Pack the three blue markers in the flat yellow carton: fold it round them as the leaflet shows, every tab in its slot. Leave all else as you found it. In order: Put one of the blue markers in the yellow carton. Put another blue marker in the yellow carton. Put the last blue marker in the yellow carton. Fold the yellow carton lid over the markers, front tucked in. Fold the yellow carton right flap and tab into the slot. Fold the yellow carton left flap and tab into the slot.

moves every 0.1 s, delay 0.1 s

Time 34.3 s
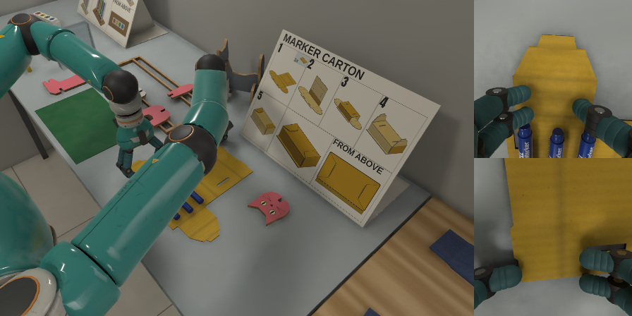C545 R476679434492599493428490431048t500465629i512530630m488530631e475615364 L438675412507599491573501568037t500527644i512472645m488474646e373608459

R499493499
R499491498t500504499 Li500503501
R498490497t500505500
R497488497t500506500
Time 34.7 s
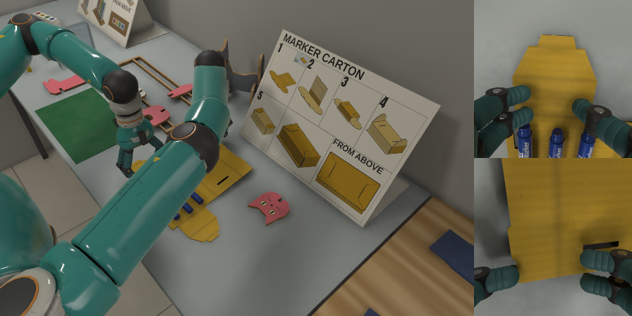C545 R476675434492599493428490431050t500463628i512530630m488530631e476613364 L438675412507599491573501568036t500527644i512472645m488474646e373608459

R496488496t500508499
R495488496t500509499 Li500502501
R495487496t500510498
R494485495t500511498
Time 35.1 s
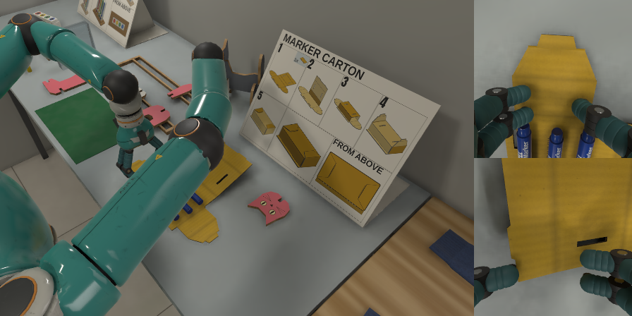C545 R475670433493600494428490431050t500463630i512530630m488530631e478609362 L438675412507599491573501568036t500526644i512472645m488474646e373608459

R493485494t500512498 Lt500501501
R491485493t500512497
R490484492t500513497e504486494 Lt500502501m500499500
R489484491t500513497e504485494
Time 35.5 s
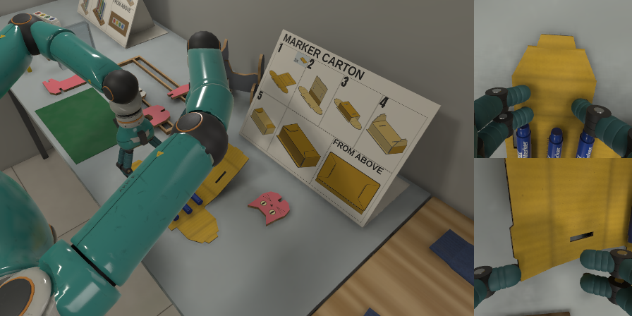C545 R473662431493600494428491431048t500465630i512530630m488530631e480605360 L438675412507599491573501568036t500526644i512472645m488474646e373608459

R489487488500499501500t500512497
R489490485501499501500
R489491482502500501500t500507499 Lt500500501m500501500
R490491481503500502500t500501501 Li500503501
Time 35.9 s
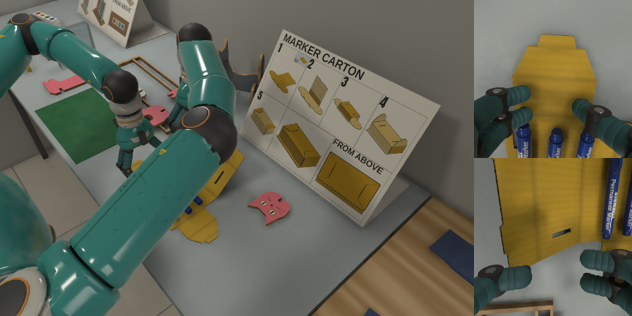C545 R469656426492600496429492431037t500476627i512530630m488530631e484598355 L438675412507599491573501568037t500526644i512472645m488474646e373608459

R491491481503500502500t500493502 Lt500499500
R494495483502500502500t500492502
R508500492499500502500 Lt500500501
R523506502496500502500t500497501 Li500502501
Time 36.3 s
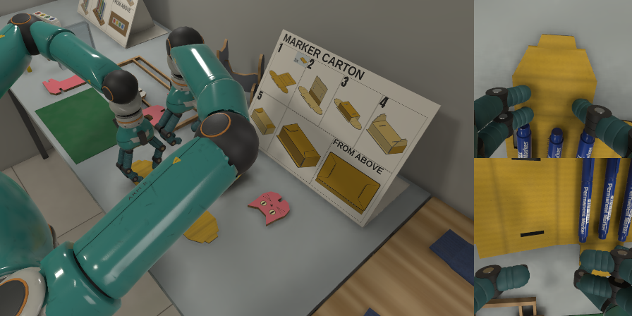C545 R466652418490600500429493430042t500471629i512530630m488530631e492594347 L438675412507599491573501568036t500526644i512472645m488474646e373608459

R533514508494500503500
R536521510493499504500t500499500 L499510500
R536526508493499504500 L499506500
R533527507494500503500 L499501500t500501500m500499500
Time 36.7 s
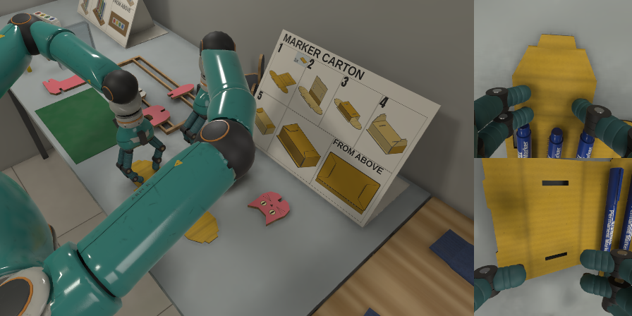C545 R480659421485598491430483431044t500469629i512530630m488530631e491600350 L438675412507599491573501568036t500526645i512472645m488474646e373608459

R528524505495500502500 L499492500t500501500
R519518503496500501500 L500483500t500501500
R510510501 L500485500t500502501i500499501m500498501
R503504501499500499500
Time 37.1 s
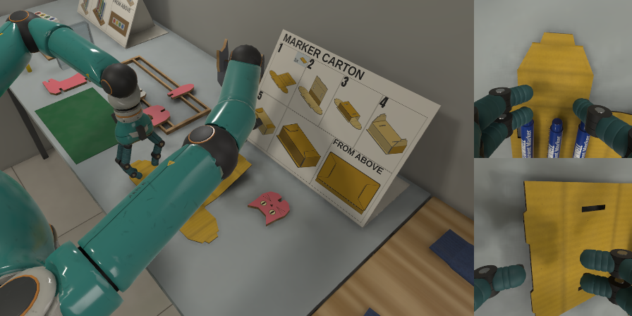C545 R490668422481597484430475433044t500469629i512530630m488530631e484610358 L438670412507599490573502568036t500527645i512474646m488474646e372607459

Lm500499500
hold
R501499500 L502500500t500496500i500504500m500505500
R501499497500501500500 L510498501500500497500t500495500i500505500m500505500
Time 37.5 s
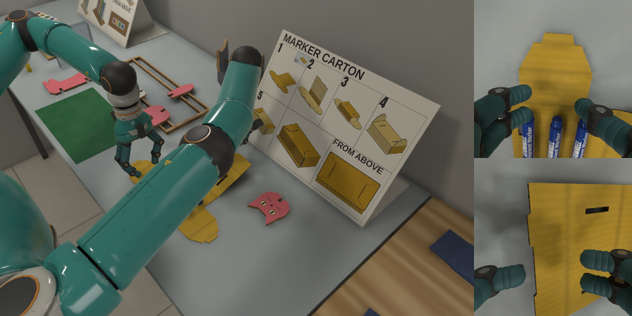C545 R491669422482597483430475433044t500469629i512530630m488530631e483611359 L438670412507599490573502568039t500529646i512472647m488473646e372606459

R502500495500502500500 L521497502500500493500t500495500i500505500m500505500
R501500497501502499500 L532496504501499489500t500497499i500502499m500502499
R500500499 L540495505501499487500t500493498i500505499m500505499
R500500500500500500500 L542494505501499486500t500497499i500502499m500502499e513501497
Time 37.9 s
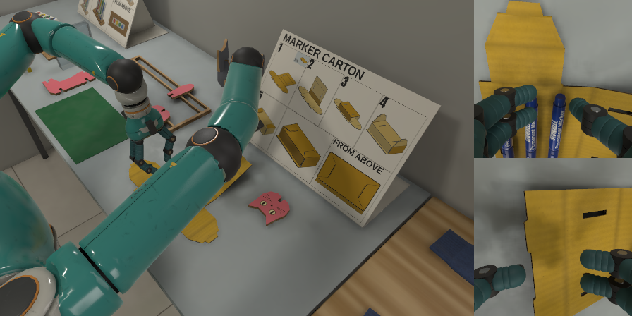C545 R491669421483597484429477434044t500469629i512530630m488530631e485610357 L449668413519598491572493569029t500523645i512477646m488478646e374607458

L540496505502499486500t500494498i500505499m500505499
R500502500 L527504503504498488500t500502501i500500501m500499501
R501504500 L512513500505497491500i500499501
R500507500 L503515499503498495500
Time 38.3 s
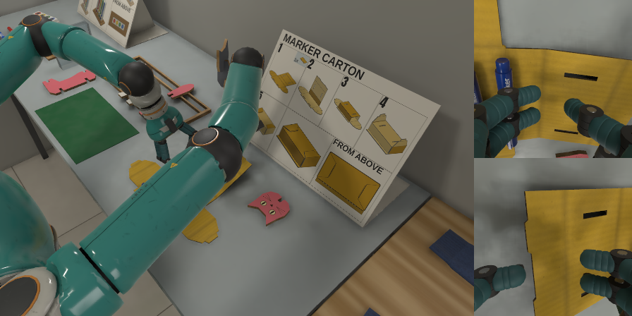C545 R491669421483597484429476434044t500469629i512530630m488530631e486610357 L464668415536593495568477570022t500520644i512480646m488480646e379608457

R499509501 L500513500501500498500
R500511500 L500510500
R500511499 L500509500499501501500
R499511498 L500508501497501503500
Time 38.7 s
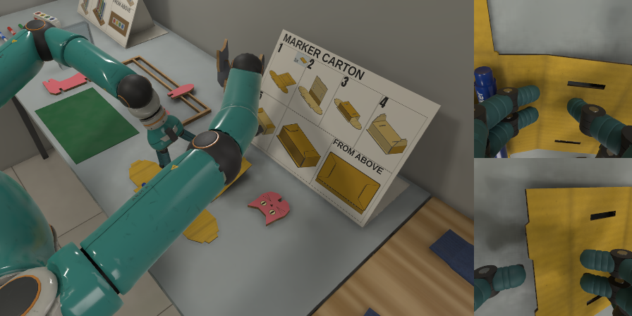C545 R491673421483597484429476434044t500469629i512530630m488530631e486612357 L464673414539592497567474570025t500522645i512480646m488479647e380611458

R498510499 L500508502497501503500
R498507498 L500508502497501503500i500496502
R497504497 L500508503497501504500i500495503
R495502495 L500507503498501504500i500494504
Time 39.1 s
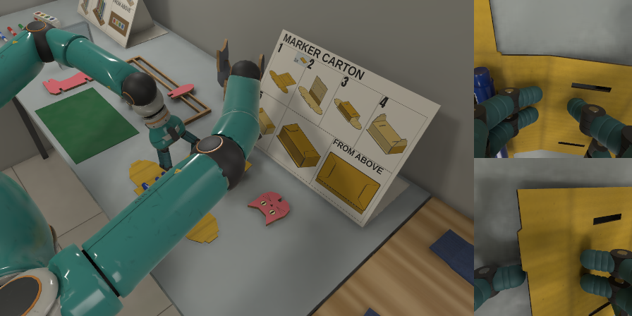C545 R490676420483597484429476434044t500469629i512530630m488530631e487614356 L464674414535593491569480570024t500522645i512483644m488479647e380612457

R495501495 L500508503497501504500i500493504
R495500496501500499500 L500509503495502506500i500492504
R496501497502500498500 L500509503494503508500i500491504
R498501497503500497500 L500510504493504509500
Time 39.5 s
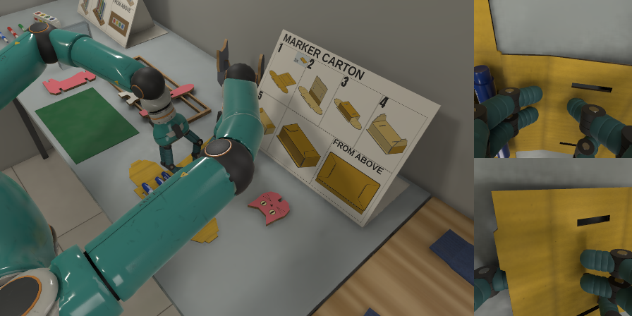C545 R488677418484598485428478434045t500468629i512530630m488530631e491612353 L464674414528595485572490569024t500521645i512482645m488479647e382613457

R499500498503500497500 L499512503492504510500i500491504
R499499499503500497500t500501500 L498513502492504510500t500503502i500491504
R499498500504501497500 L497514502493503509500i500492503
R498497500507501498500t500503499 L496514500496502506500t500505503
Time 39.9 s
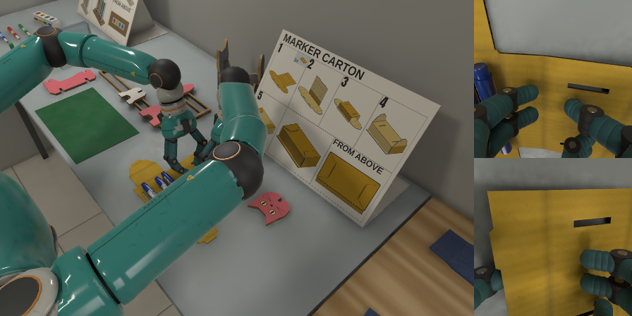C545 R487677417488599490427485433047t500466631i512530630m488530631e494611349 L465674415516595474576505565023t500519644i512478648m488479647e385615456

R497495500509500500500t500504498 Lt500507504
R496493499508500499500 Lt500508504i500497500
R495492498505500498500t500505497 L495515499t500509504i500499499
R495492498503500498500t500506497 Lt500510504i500505498
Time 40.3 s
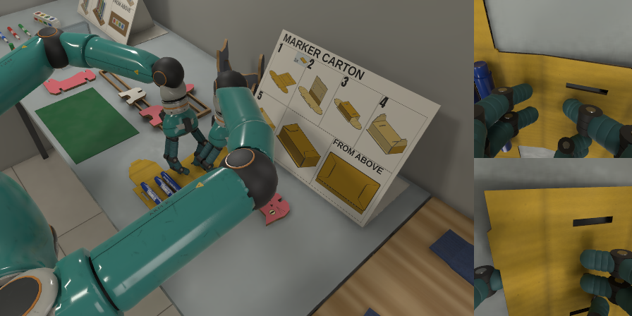C545 R486676416490600500427493433048t500465631i512530630m488530631e499608343 L465674415515595472577507564025t500517643i512473649m488479647e386615456

R494492498 Lt500512505i500506498
R491493495500499500500t500507496e501491497 Lt500513505
R488494492499499501500t500508496e502490496 Lt500514505
R487497492499499502500 Lt500516506
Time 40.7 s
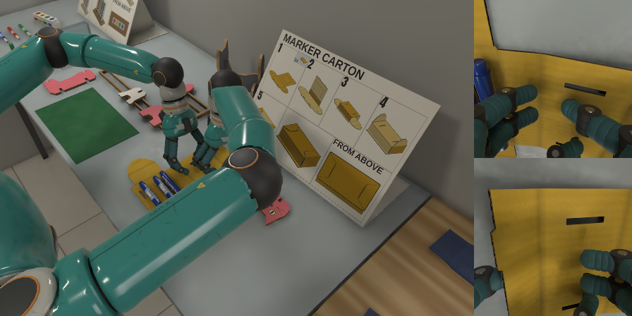C545 R484674414491600501426494433048t500465631i512530630m488530631e500606341 L465674415515595472577507564020t500516643i512478647m488479647e386615456

R487500492498499502500t500509496 Lt500518506
R488502493498499502500 Lt500519506
R489504494497499503500t500509496 Lt500520506
R491505495497498504500t500510496 Lt500520505
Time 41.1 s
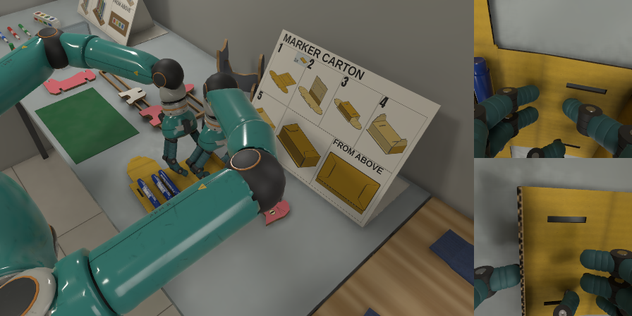C545 R480674411488599499427490433046t500467629i512530630m488530631e501605339 L464674415513595472577508564024t500520645i512479646m488479647e386616455

R493507497496498504500 Lt500518504
R494508497496499504500 Lt500519504
R495509497496499504500
R495509497t500507499
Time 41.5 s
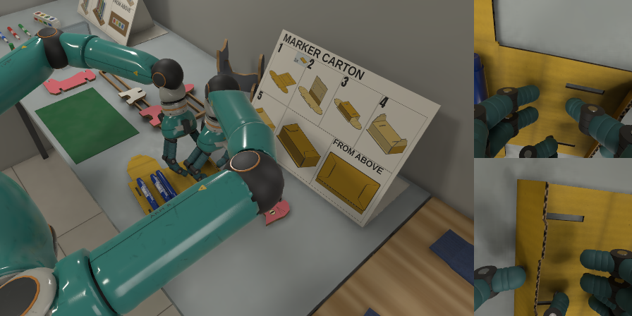C545 R479675410483598495427484433044t500469627i512530630m488530631e501607340 L464674415514595472577508564024t500520645i512480646m488479647e386616455

R495510496t500507501 Lt500519503
Li500498501
Rt500506502
Rt500506503
